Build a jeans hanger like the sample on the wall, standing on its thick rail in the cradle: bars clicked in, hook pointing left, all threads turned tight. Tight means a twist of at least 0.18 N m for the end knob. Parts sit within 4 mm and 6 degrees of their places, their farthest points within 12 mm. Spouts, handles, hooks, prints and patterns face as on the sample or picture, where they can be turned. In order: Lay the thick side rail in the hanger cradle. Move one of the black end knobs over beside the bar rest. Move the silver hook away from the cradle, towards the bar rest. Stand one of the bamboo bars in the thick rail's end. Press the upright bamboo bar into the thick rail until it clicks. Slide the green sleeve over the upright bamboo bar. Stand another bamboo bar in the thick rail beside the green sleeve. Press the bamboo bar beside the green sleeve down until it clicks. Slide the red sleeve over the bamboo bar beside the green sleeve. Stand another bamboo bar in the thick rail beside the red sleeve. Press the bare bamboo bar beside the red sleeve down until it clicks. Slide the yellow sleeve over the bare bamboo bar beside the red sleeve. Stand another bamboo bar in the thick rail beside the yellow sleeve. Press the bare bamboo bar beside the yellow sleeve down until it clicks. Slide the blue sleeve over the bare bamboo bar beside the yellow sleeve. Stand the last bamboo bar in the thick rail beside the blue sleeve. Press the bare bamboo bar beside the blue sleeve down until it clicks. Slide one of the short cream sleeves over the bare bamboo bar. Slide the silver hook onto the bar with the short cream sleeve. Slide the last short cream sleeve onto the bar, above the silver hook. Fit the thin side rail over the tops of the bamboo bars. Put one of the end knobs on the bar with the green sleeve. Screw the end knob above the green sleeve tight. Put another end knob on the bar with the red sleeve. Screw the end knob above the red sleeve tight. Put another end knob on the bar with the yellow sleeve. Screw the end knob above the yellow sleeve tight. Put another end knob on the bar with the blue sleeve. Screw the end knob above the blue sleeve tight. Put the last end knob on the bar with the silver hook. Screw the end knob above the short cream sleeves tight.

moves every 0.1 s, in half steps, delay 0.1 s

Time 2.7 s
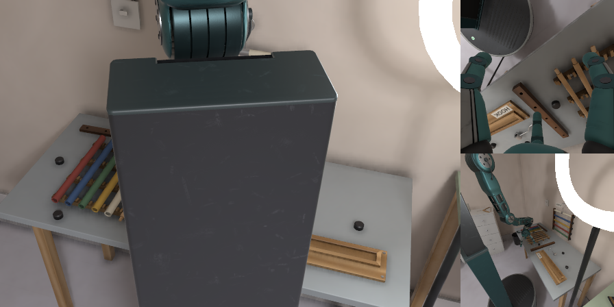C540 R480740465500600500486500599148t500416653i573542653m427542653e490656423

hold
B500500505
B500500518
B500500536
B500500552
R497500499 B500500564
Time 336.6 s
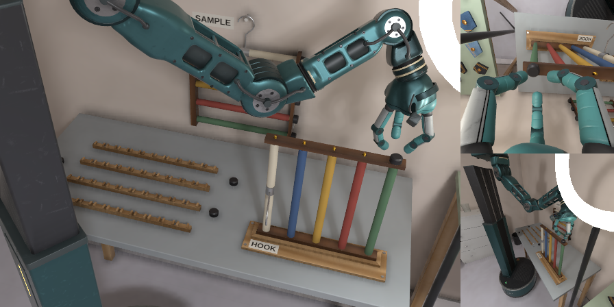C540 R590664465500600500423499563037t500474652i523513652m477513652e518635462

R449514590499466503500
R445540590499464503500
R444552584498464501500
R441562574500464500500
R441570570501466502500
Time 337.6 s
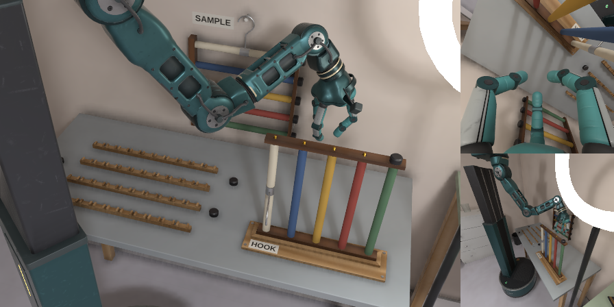C540 R560692502499600497400499507037t500474652i523513652m477513652e490654471

R437580554503468501500
R439580553502466499500
R439580553502466499500
R437582552502468499500
R436582550500468500500
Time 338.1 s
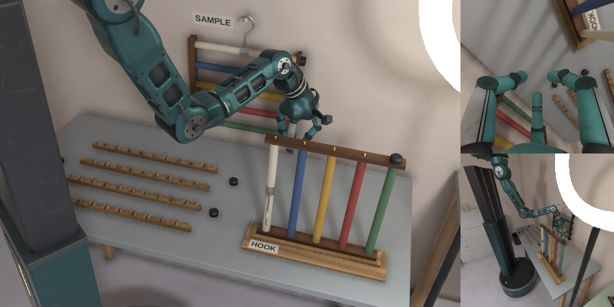C540 R545711514499600498402499480037t500474652i523513652m477513652e480659469

R436582550502468499500
R437580549503466501500
R437580547503466501500
R437576547503468501500
R443570542502472499500
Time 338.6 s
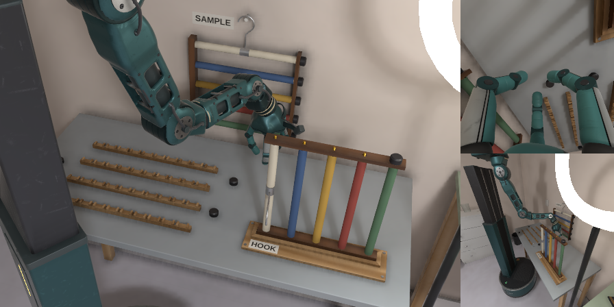C540 R529732527500600498412499453037t500474652i523513652m477513652e473660469

R452558538504476498500
R466540526503482501500
R479526515503488501500
R490512507
hold
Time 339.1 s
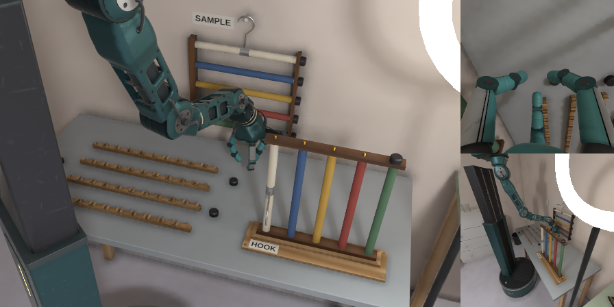C540 R519744534500600500421500438037t500474652i523513652m477513652e471660473

hold
hold
B495500500
B484500500
B471500503
B466499510
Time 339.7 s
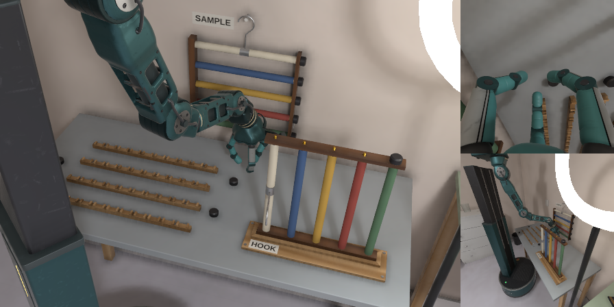C540 R519744531500600500420499440037t500474652i523513652m477513652e467660469

B473499513
hold
hold
hold
hold
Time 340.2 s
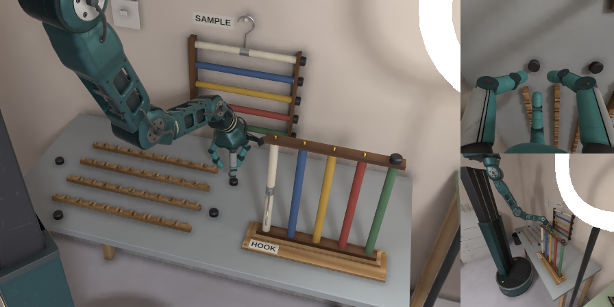C540 R507743527501600500422501438037t500474652i523513652m477513652e461660466

hold
hold
hold
hold
hold
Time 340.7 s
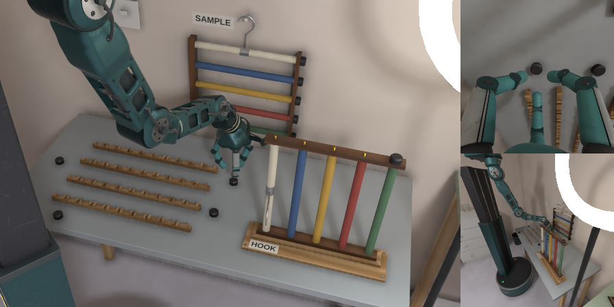C540 R508743526500600500421500438037t500474652i523513652m477513652e461660466

hold
R502506499 B500500500
R499514498
R502528499
R506540504
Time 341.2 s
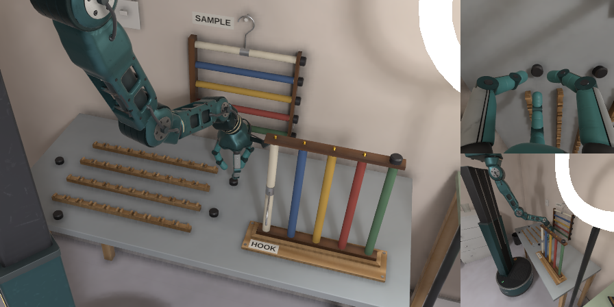C540 R509746527500600500421500438037t500474652i523513652m477513652e462659467

R508544503
R505542502
R502532499
R499520498
R497508499
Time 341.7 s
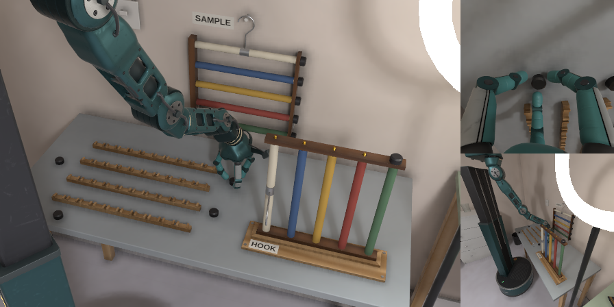C540 R510756527500600500421500438037t500474652i523513652m477513652e468654476

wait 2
R500502500
Ri500500501m500500501
hold
Rt500502501i499499501m501499501
Rt500505500i496498500m504498500
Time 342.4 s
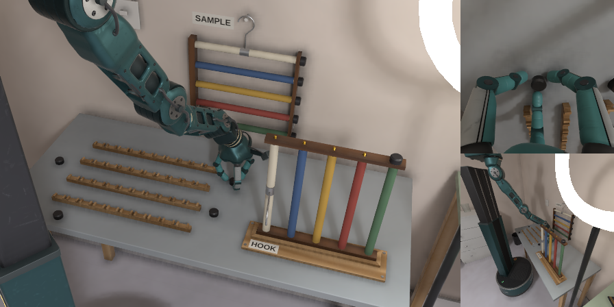C540 R510756527500600500421500438037t500474652i523513652m477513652e469654476

Rt500505500i495497500m505497500
Rt500506500i495497500m505497500
Rt500505500i496497500m504497500
Rt500505500i495497500m505497500
Rt500506500i499500500m502499500
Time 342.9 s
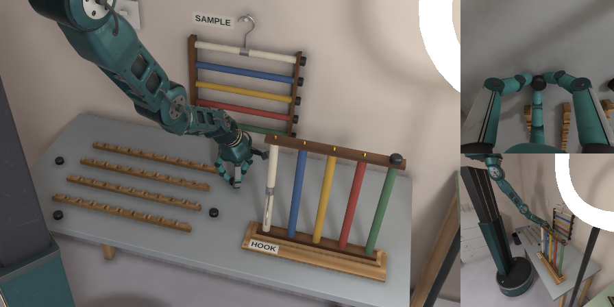C540 R510756527500600500421500438023t500482653i519511653m482510653e469653476

Rt500501499i499499499
Rt500506497i491495496m509495496
Rt500512494i483490491m517491491
R501502497t500516492i478488488m522488487
R503492496
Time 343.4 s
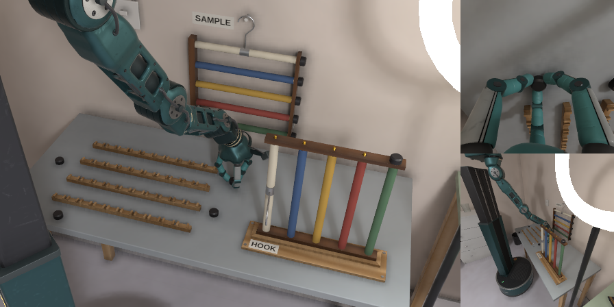C540 R510756528500600500421500438020t500485652i517510652m483510652e469653476

R501478497
R502456499
R503436496500502500500i480489489
R517418489500506500500
R532408484498510501500
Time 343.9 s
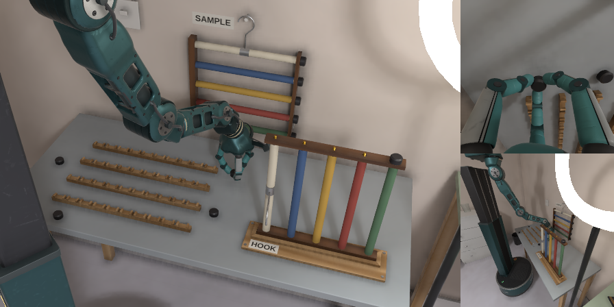C540 R510746527500600500421500439019t500485652i516509652m484509652e464658469

R549404478498514501500
R560404472497516499500
R563408466497516499500
R564408463498518501500
R563408461500518500500
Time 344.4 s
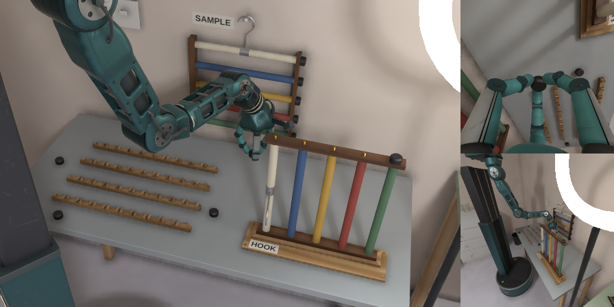C540 R526719519500600499413499451019t500485652i516509652m484509652e465660463

R565410461500518500500
R564412459498518501500
R566412458498518501500
R567414455500518500500
R566414453500518500500
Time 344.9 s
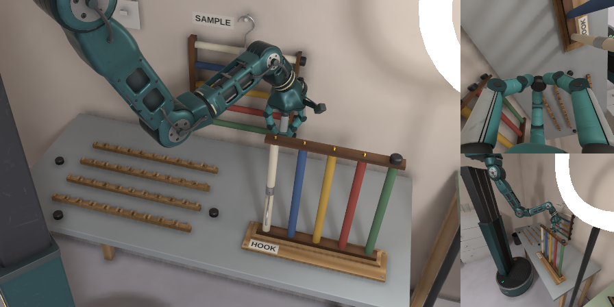C540 R543697508500600500406499466019t500485652i516509652m484509652e475656464

R564416450498518501500
R565416447497520499500i480490489
R566420444499520498500
R564424441500518500500i480490489
R564430432500518500500i480490489
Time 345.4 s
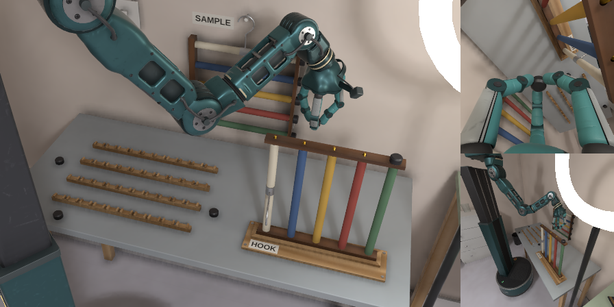C540 R558678496500600499402500481019t500485652i516509652m484509652e487650465

R562440422500520500500i480490489
R558458410500518500500i480490489
R552474402500516500500i480490489
R543494407499514498500i480490489
R534508420499512498500i480490489
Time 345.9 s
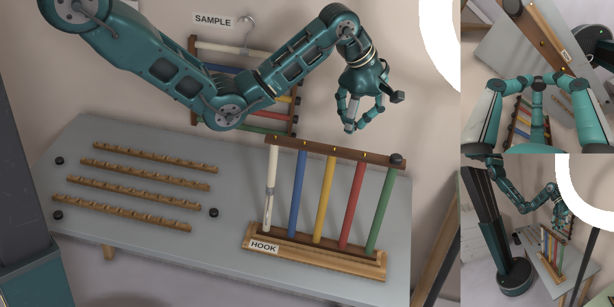C540 R574666472500600500400500498019t500485652i516509652m484509652e501641456

R521514445500508500500i480490489
R512510465i480490489
R504506485i480491489
R500504496499500498500i480491489
Ri480491489
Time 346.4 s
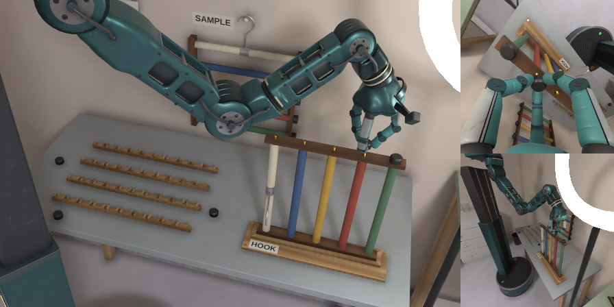C540 R577668463500600500400500501019t500485652i516509652m484509652e502642452

Ri480491489
Ri480491489
Ri480491489
R502502499i480491489
R503508501i480491489
R504514500i480491489
R504516503i480491489
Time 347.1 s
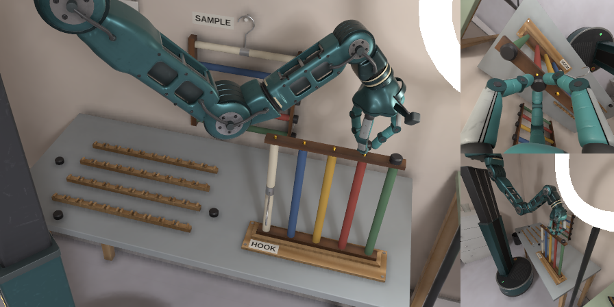C540 R577669464500600500400500501019t500485652i516509652m484509652e502642452

R503514501i480491489
R503512501i480491489
R500512500i479491489
R500512500i479491489
R500510500500526500500i479491489
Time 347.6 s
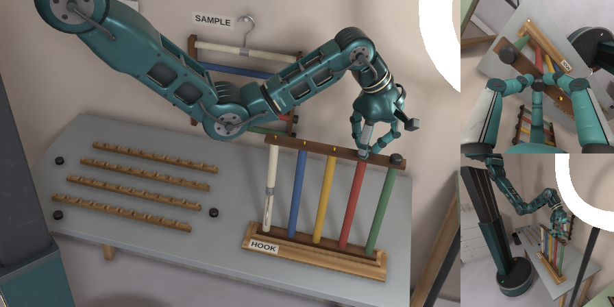C540 R578673464500600500400500501019t500485652i516509652m484509652e501642452

R499504498500574500500i479491489
R499504498500610500500i479491489m521489488
R500504500500622500500i479491489m521489488
R500502500500624500500i479492489m521489488
R499502498498626501500i479492489m521489488
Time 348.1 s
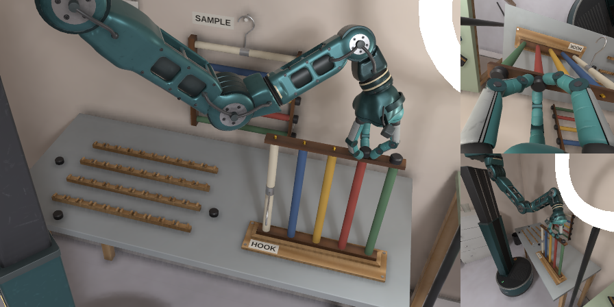C540 R578674463500600501427500569019t500485652i516509652m484509652e506636458

R499502498498600501500i479492489m521489488
R499502498498554501500i479492489m521489488
Ri479492489m521489488
Ri479492489m521489488
Ri479492489m521489488
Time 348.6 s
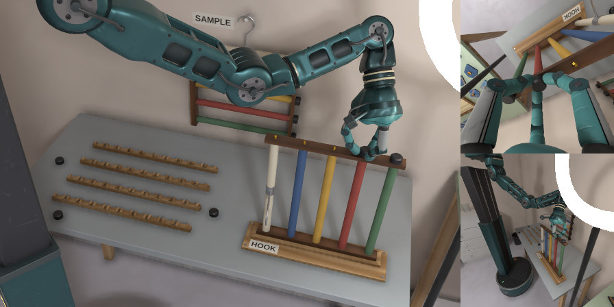C540 R577674463500600500476500597019t500485652i516509652m484509652e511629461

Rt500507496i489496495m511494494
Rt500501500i499500500m501500500
R501502502500498500500t500499500i501500500m499500500
Rt500499500i501501500m499501500
R500498500t500498500i501501500m499501500
R500490500t500497500i502501500m498501500
R500482500500502500500t500496500i503502500m497502500
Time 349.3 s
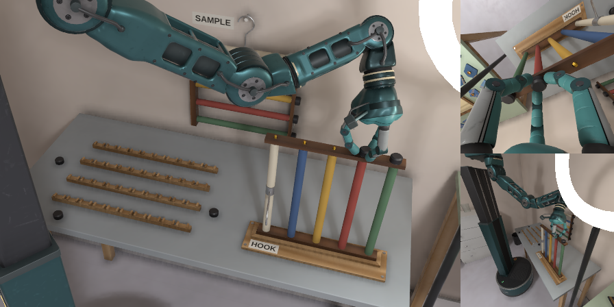C540 R577674463500600500475500597024t500483652i519511652m481511652e511629461

R500476504t500498500m498501500
R498480505500476500500t500497500i501500500
R499490503500428500500
R498500501501392502500t500498500
R499500498500378500500
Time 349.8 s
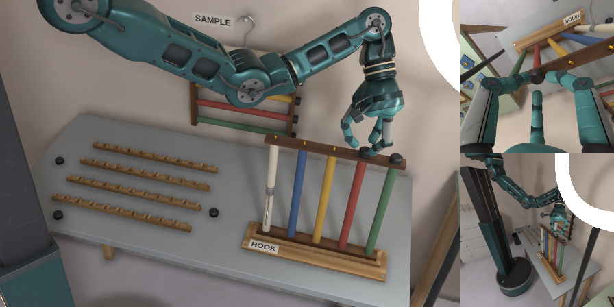C540 R577670464500600500447500585031t500477652i521512652m479512652e507634459

R499502498500376500500t500499500
R499506498500376500500
R501506497501402497500
R501504497501448497500
hold
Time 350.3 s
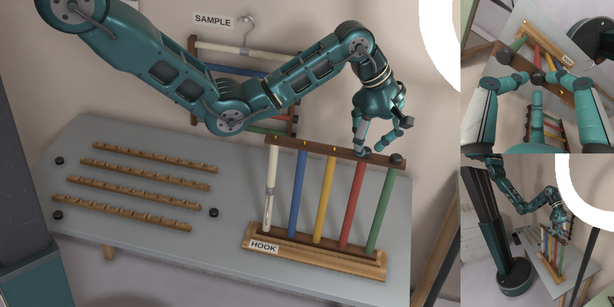C540 R577670464500600500400500508031t500476652i521512652m479512652e502642453

hold
hold
R500506500t500505500i496498500m504498500
R499512498
R499510498t500505500i496497500m504497500
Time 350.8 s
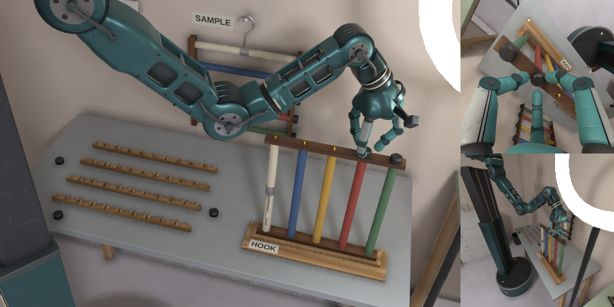C540 R577671464500600500400500502030t500477652i520512652m480512653e502642452

R500504500500502500500t500505500i496497500m505497500
Rt500501499i499499499m501499499
R500502500500510500500t500505497i492495496m508495496
R500502500501548502500t500510495i486492492m514492492
R498502501501592502500t500513494i482490490m518490490
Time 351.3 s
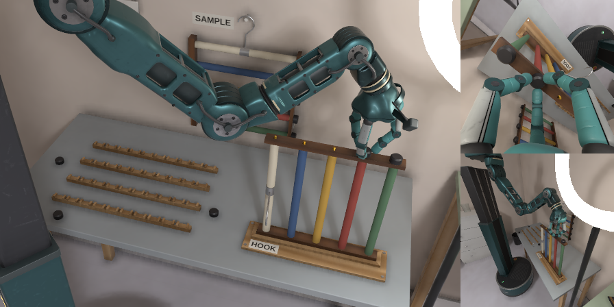C540 R577672463500600500400500505022t500482652i517510652m483510652e501643452

R499502503498616501500t500510496i487492493m513492493
R499504503498622501500t500505498i494496497m506497497
R501504502498624501500t500503498i496498498m504498498
R500504500498616501500
R500504500498576501500
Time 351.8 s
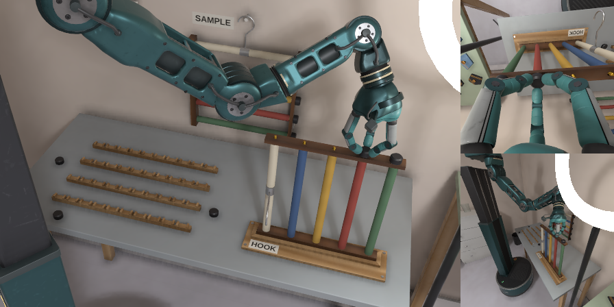C540 R577672464500600501455499589018t500483651i515509651m485509651e510631461

hold
Rt500503499
Ri495497498
R500502500i497498499m503498499
R500492500t500501500i499499500m501499500
R500484500501492502500t500499500i501500500m499500500
